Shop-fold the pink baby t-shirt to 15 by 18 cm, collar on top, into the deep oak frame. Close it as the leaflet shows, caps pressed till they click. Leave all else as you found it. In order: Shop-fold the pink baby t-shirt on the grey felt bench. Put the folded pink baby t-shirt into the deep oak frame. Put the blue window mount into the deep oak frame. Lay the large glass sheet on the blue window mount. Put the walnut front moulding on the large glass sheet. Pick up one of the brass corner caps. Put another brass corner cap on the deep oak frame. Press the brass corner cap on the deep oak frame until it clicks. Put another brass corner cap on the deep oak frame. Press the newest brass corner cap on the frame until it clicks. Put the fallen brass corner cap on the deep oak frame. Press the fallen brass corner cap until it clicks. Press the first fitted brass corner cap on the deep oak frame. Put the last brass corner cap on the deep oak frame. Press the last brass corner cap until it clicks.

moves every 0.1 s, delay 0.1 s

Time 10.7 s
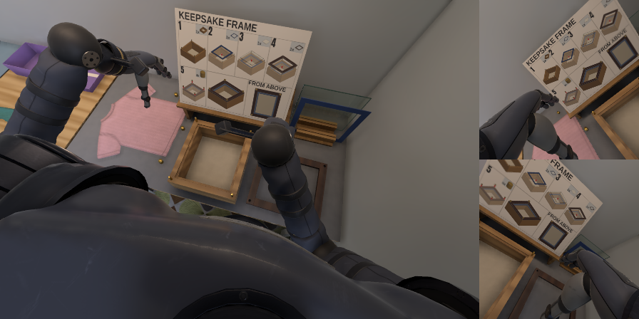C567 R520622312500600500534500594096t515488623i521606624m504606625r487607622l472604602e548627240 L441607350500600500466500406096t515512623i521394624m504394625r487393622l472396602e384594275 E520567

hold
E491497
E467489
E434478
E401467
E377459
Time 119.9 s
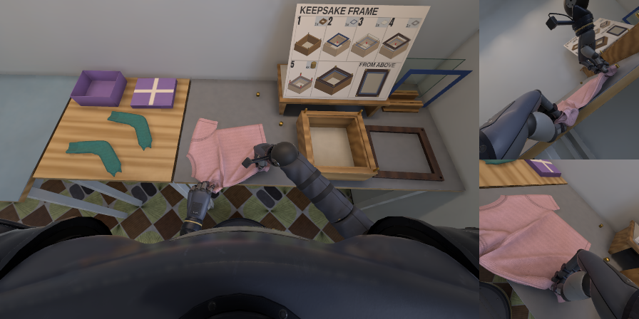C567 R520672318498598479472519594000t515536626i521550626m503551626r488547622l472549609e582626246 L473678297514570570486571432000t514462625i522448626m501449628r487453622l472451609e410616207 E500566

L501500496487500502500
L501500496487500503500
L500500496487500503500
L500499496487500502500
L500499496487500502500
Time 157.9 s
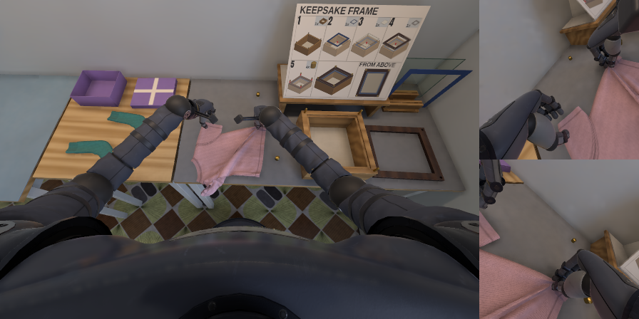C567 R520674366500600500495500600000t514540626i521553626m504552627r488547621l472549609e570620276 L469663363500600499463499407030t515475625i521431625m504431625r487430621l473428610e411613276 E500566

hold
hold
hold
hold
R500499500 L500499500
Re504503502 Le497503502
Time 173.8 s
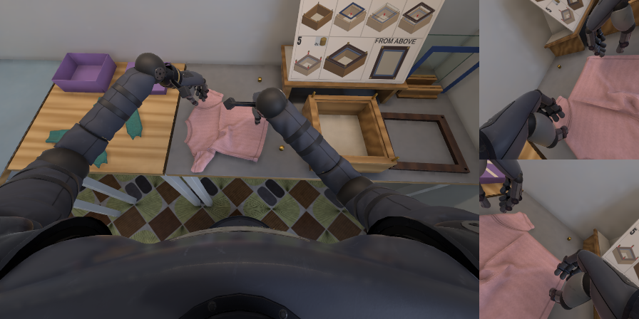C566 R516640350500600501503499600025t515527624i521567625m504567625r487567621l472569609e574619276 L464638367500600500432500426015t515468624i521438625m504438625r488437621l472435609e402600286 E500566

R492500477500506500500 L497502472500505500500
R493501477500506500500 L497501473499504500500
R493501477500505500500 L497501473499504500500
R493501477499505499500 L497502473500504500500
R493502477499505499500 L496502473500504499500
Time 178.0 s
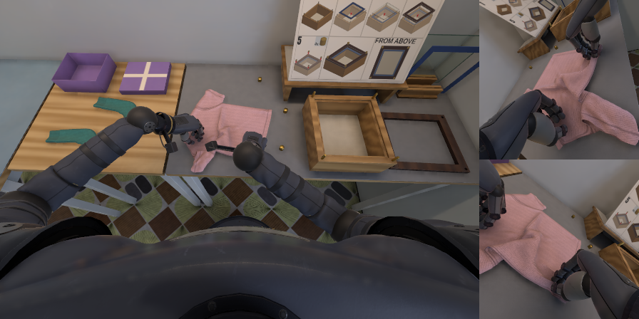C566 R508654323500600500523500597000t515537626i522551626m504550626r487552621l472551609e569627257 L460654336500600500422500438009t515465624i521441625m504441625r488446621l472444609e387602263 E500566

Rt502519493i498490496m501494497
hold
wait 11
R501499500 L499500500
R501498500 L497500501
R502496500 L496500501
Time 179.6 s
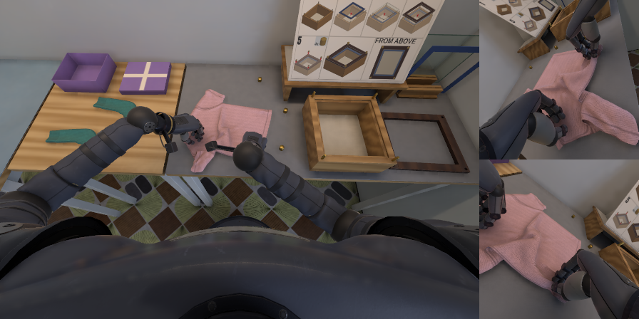C566 R508653323500600500523500597000t514538625i520551626m504550626r487547621l472549609e569627257 L460654336500600500422500438009t515465624i521441625m504441625r488446621l472444609e387602263 E500566

R503495499 L496500501
R505496499500498500500 L497501501
R506498498500497500500 L497501501
R506500498500496500500 L497500501
R506500498500496500500 L496500501
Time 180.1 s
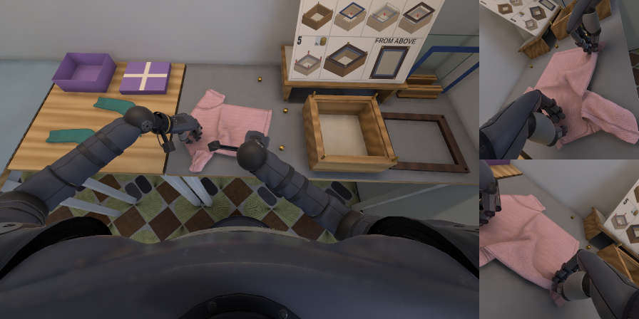C566 R510652322500600500521500598000t514539625i520551626m504550626r487547621l472549609e571627257 L458654336500600500421500438009t515465624i521441625m504441625r488446621l472444609e386601262 E500566

R506500498500496500500 L496500501
R506500497500496500500 L496500501
R506500497500496500500 L497500501
R506500498500496500500 L497500501
R506500498500496500500 L497500501
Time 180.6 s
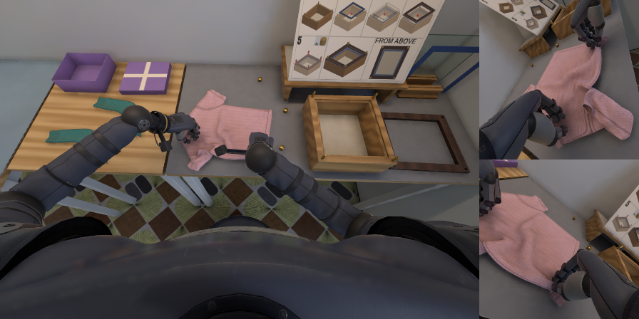C566 R513652321500600500513500599000t514539625i520551626m504550626r487547621l472549609e577626255 L456654337500600500421500438009t515465624i521441625m504441625r488446621l472444609e386600262 E500566

R506500498500496500500 L496500501
R506500498500496500500 L496500501
R506500497500496500500 L496500501
R505500498500497500500 L497500502
R504500499500498500500 L497501502
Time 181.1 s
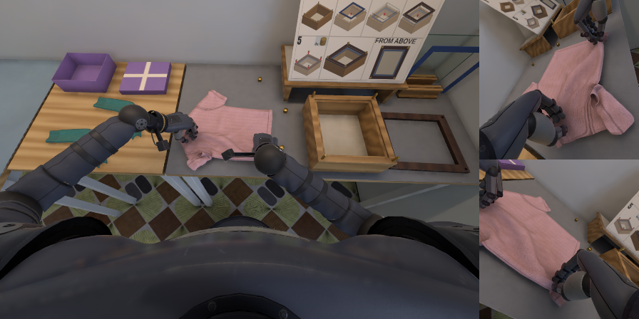C566 R516652320500600500506500600000t514539625i520551626m504550626r487547621l472549609e582625254 L454654337500600500421500438009t515465624i521441625m504441625r488446621l472444609e385600262 E500566

R503500499500498500500 L497501501
R502500499e506497502 L497500500
L498500500
R501500500
hold
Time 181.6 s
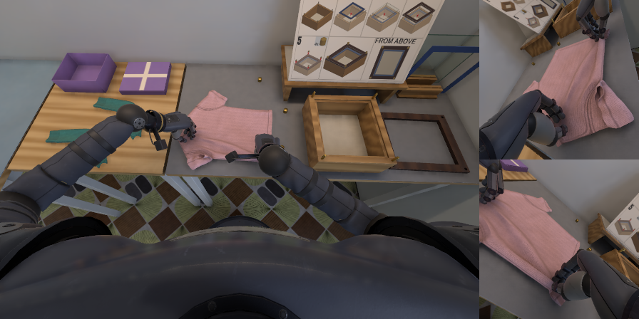C566 R518652319500600500503500600000t514539625i520551626m504550626r487547621l472549609e585624254 L453654338500600500421500438009t515465624i521441625m504441625r488446621l472444609e384599262 E500566

hold
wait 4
L500495500
R500500499500499500500 L500489500t500503500i500497500m500497500r500496501l499496501
L500483500t500508500i500492500m500492500r500488501l500492501
R500500499500498500500 L501480498499499501500t500510500i500490500m500489500r500484500l500489500
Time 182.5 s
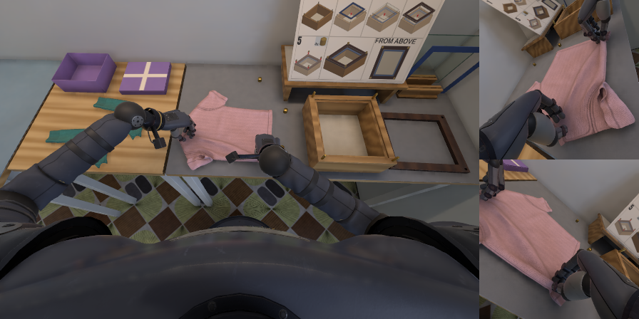C567 R518652319500600500502500600000t514539625i520551626m504550626r487547621l472549609e585624254 L453651338500600500422500438012t515467624i521440625m504440625r488444622l472442610e384598262 E500566

R500500499500498500500 L504484495499495501500t500508500i500492500
R500500499500498500500 L508490491498492501500l501493499
R500500499500498500500 L510495488497490502500l500493500
R500499499500498500500 L511497487497489502500r500499500l500495500
R500499499500498500500 L511498487497488502500
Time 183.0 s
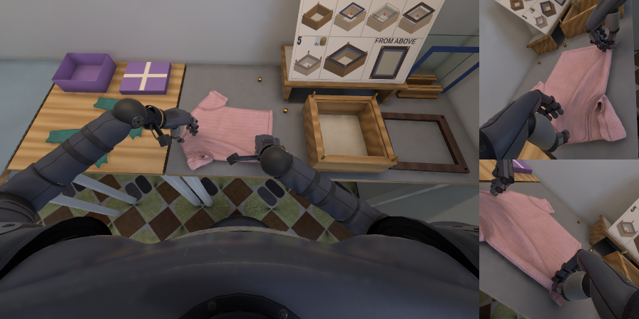C566 R518652319500600500499500600000t514539625i520551626m504550626r487547621l472549609e587623254 L456644334498600497430496429031t515476624i521430625m504430625r488430622l473429609e383598262 E500566

R500500499500498500500 L511498488497488503500
R500500499500498500500 L512498488497488503500
R500500499500498500500 L511498487497488502500
R500500499500498500500 L511498487497488502500
R500500498500498500500 L511497487497488502500
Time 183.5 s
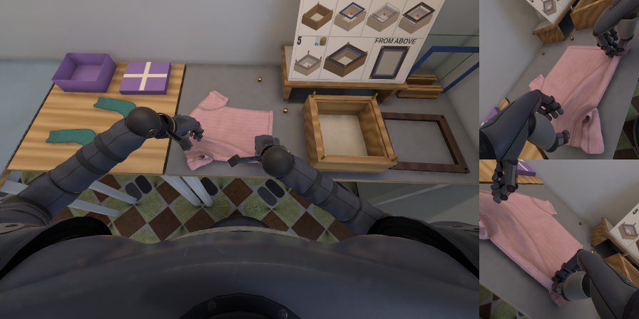C566 R518652318500600500495500600000t514539625i520551626m504550626r487547621l472549609e588623254 L461643327495599490448490415032t515476624i521430625m504430625r488429622l472427609e388603261 E500566

R500500499500498500500 L511498487496489502500
R500500499500498500500 L511500488496489502500
R500500499500498500500 L508507490498492502500
R500500499500498500500 L505514492499495502500
R500500499500498500500 L503518495
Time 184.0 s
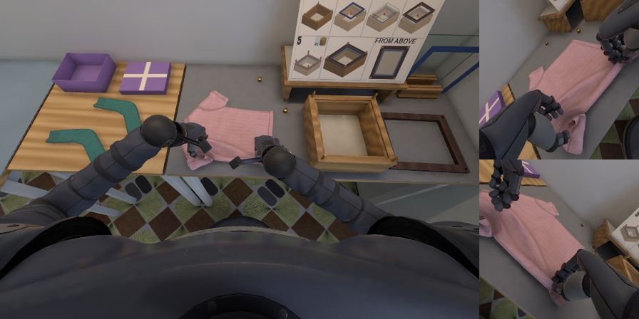C567 R518652317500600500491500600000t514539625i520551626m504550626r487547621l472549609e589622254 L466645320494599484465484408032t515476624i521430625m504430625r488429622l472427609e395610261 E500566

L501518497499499500500
R500500500500499500500 L500515498
L500510499
hold
hold
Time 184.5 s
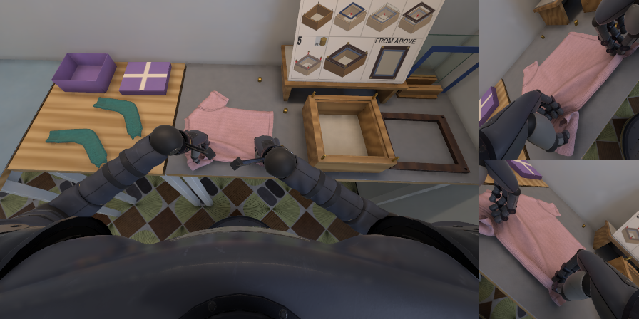C566 R518652317500600500489500599000t514539625i520551626m504550626r487547621l472549609e590622254 L467652319494598483467482407032t515476624i521430625m504430625r488429622l472427609e396612258 E500566

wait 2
L500500499t500496500i500505500m500504500r500505500l500505500
hold
R500500499 L500500498t500496500i500505500m500504500r500505500l500505500
L500500498t500497500i500505500m500505500r500505500l500505500
L500500498t500497500i500505500r500505500l500505500
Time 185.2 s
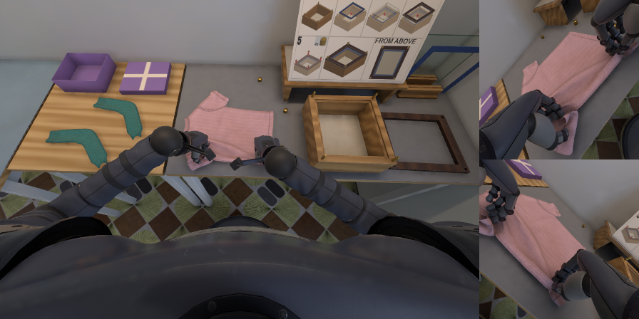C566 R518652317500600500489500599000t514539625i520551626m504550626r487547621l472549609e590622254 L467652318494598483467482407023t515472624i521435625m504434625r488435622l472433609e396612258 E500566

L501500498t500497500i500505500m500505500r500505500l500505500
Lt500497500i500506500m500505500r500505500l500505500
L500500498t500497500i500506500m500505500r500505500l500505500
L500500498t500496500i500506500m500505500r500505500l500506500
L500500498t500496500i500506500m500505500r500505500l501506500
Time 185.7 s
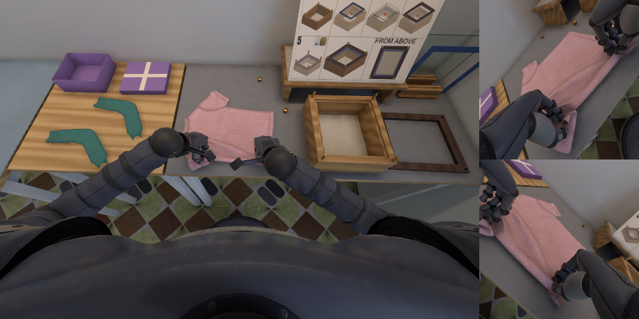C566 R518652317500600500489500599000t514539625i520551626m504550626r487547621l472549609e590622254 L467652317494598483467482407011t515468624i521444626m504442625r488442622l472441609e396612257 E500566

L501501498t500496500i500506499m500505500r500505500l501506500
Lt499496500i500506499m500505500r500505500l500506500
L500500499t499496500i500505499m500505500r500506500l500505500
Lt500495500m500505500r500505500l500504500
Lt500494500m500505500
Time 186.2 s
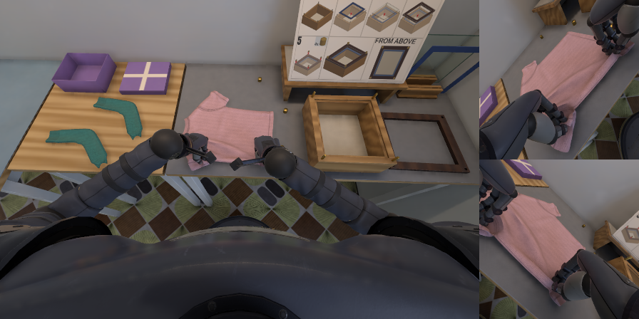C566 R518652317500600500489500599000t514539625i520551626m504550626r487547621l472549609e590622254 L467652317494598483467482407000t515465625i522450626m504449626r488451622l472450610e396612257 E500566

Lt500492500
Lt500493499m500501499
Lt501489497i499506498m500503499
Lt502484494i498510496m500505497
Lt502481492i498512495m501506497
Lt502481493
hold
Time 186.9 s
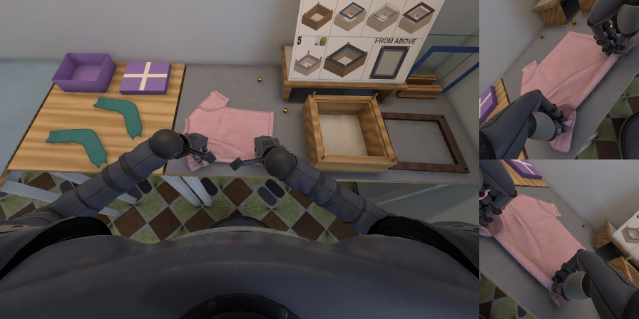C566 R518652317500600500489500599000t514539625i520551626m504550626r487547621l472549609e590622254 L467652317494598483467482407000t514463625i521450626m504453625r488453622l472451609e396612257 E500566

hold
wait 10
L500495497
L500490494
L500485491501500500500
L501483489
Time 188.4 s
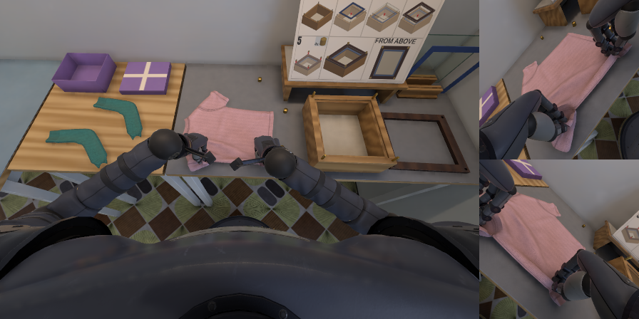C567 R518652317500600500489500599000t514539625i520551626m504550626r487547621l472549609e590622254 L467650315494598483467483407000t515463625i522450626m505453625r488453622l472451609e395612257 E500566

L501488487504499499500
L500494486508499498500
L500499486510499497500
L500502486511499496500
L500503486512499496500
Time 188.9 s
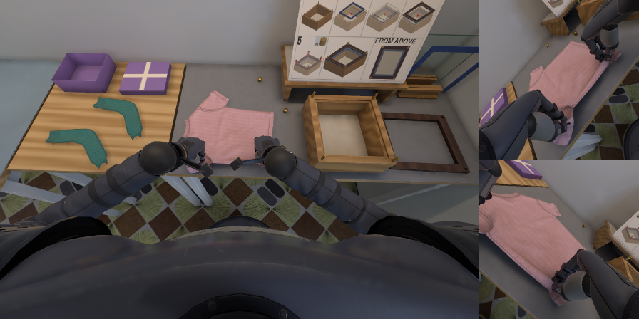C566 R518652317500600500489500599000t514539625i520551626m504550626r487547621l472549609e590622254 L468645309497600494468493406000t515463625i522450626m505453625r488453622l472451609e392610250 E500566

L500503487512498496500e489493472
L501503487512498496500
L501504487511499496500
L500503488509499497500
L500502491508499497500
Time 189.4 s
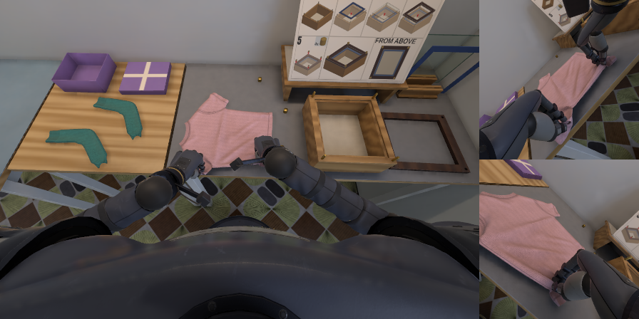C566 R518652317500600500489500599000t514539625i520551626m504550626r487547621l472549609e590622254 L468647303505599516471516406000t515462625i522450626m505454625r488453622l472451609e387607234 E500566

L501502494506499498500
L500502496504500499500
L500501497
L500500499
hold
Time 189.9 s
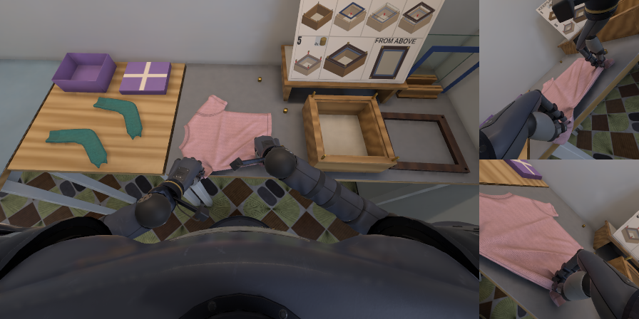C566 R518652317500600500489500599000t514539625i520551626m504550626r487547621l472549609e590622254 L468648300508596525472526408000t515462625i522450626m505454625r488453622l472451609e386605227 E500566

hold
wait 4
R501500498500498500500 L500500500500502502500
R501500495500496500500 L500500500500504503500
R501500493500495500500 L501500499501505504500
R500500493500495500500 L501500499501506504500
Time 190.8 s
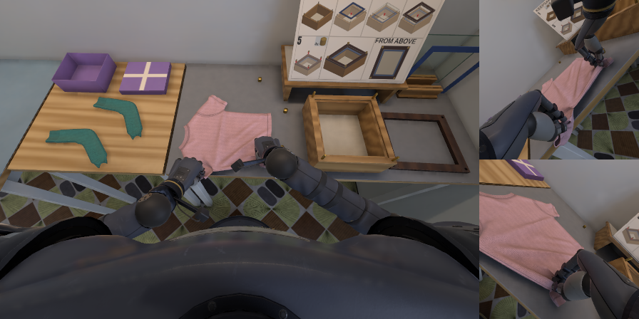C566 R518652316500600500486500599000t514539625i520551626m504550626r487547621l472549609e591621254 L468648300506597525469525408000t515462625i522450626m505454625r488453622l472451609e386605228 E500566

R500500494500495500500 L501500499500506504500
R500500494500495500500 L501500499500505503500
R501500493499496500500 L501500500501505503500
R501500494499496500500 L501499500501505503500
R501500496 L500500499500503502500
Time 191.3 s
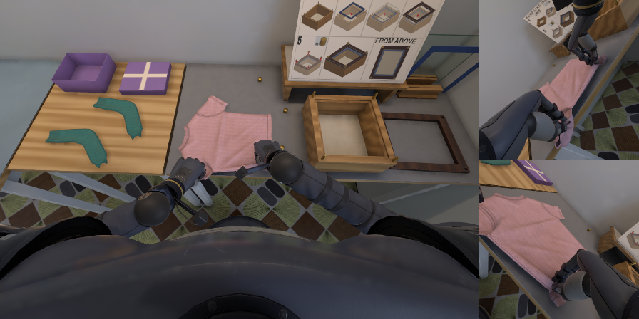C567 R518652313500600500478500598000t514539625i520551626m504550626r487547621l472549609e594620252 L469648300502597526458524412000t515462625i522450626m505454625r488453622l472451609e384604231 E500566

R500500499 L500500499500501501500
hold
hold
hold
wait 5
R500499500499500501500 L500497501498500500500
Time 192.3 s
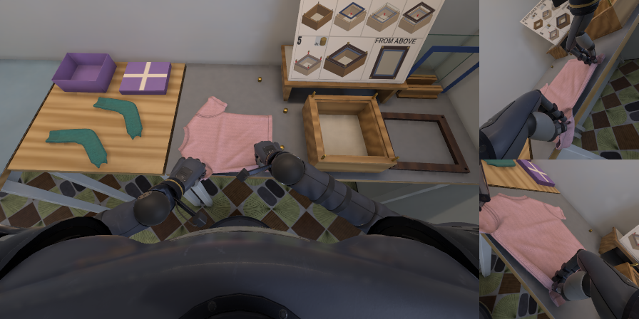C566 R518652312500600500476500597000t514539625i520551626m504550626r487547621l472549609e595619252 L469648300501597526455524414000t515462625i522450626m505454625r488453622l472451609e384604231 E500566

R500498501498500501500 L500493503497500500500
R500497502497499500500 L500491504496500500500
R500496502496499500500 L500491504495500501500
R500496502496500500500 L501490506495500501500
R500496502496500500500 L502489507495500500500
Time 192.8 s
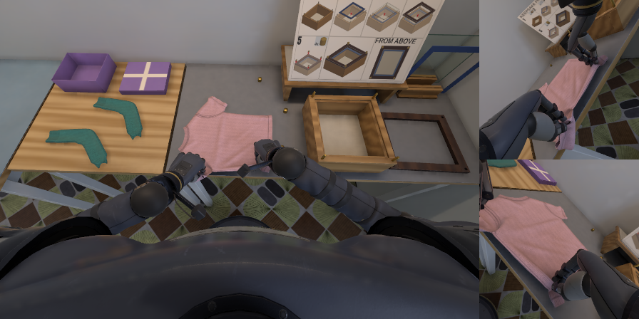C566 R518650312499600495475505597000t514539625i520551626m504550626r487547621l472549609e595619254 L469644301500598519455517412000t515462625i522450626m505454625r488453622l472451609e384604236 E500566

R500496502495500500500 L501489508494500500500
R501496503495500500500 L501489509494500500500
R501496505495500500500 L501489510493500501500
R500497505495500501500 L502489511493500501500
R500496505494500501500 L502490514493500501500
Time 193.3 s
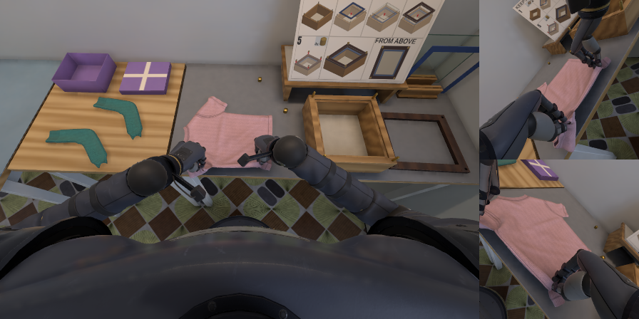C566 R518648314499599486475514596000t514539625i520551626m504550626r487547621l472549609e593619258 L470638305499600508455507411000t515462625i522450626m505454624r488453622l472451609e386606245 E500566

R501496505494500500500 L502491515493500500500
R500497506494500500500 L502492516492500500500
R500497506494500500500 L502492518492500500500
R500497506494500501500 L503494519492500501500
R501498507494500501500 L503496519492500501500
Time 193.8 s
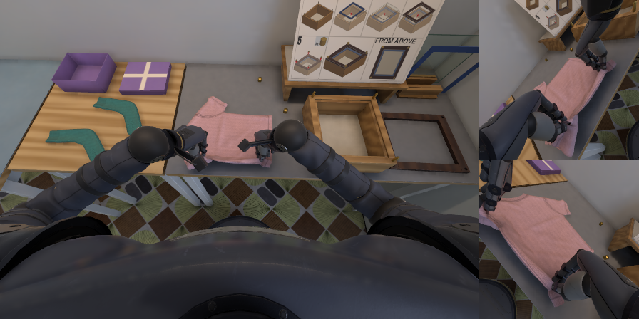C566 R518647316498597475475524594000t514539625i520551626m504550626r487547621l472549609e591619264 L471634314499600494455494411000t515462625i522450626m505454624r488453622l472451609e391607258 E500566

R501498507494500500500 L503497520493500500500e510497524
R500499507493500500500 L503499521493500500500
R500500507493500500500 L503501521492500501500
R500500507494500501500 L503503521492500501500
R501500507494500501500 L503505521492500500500
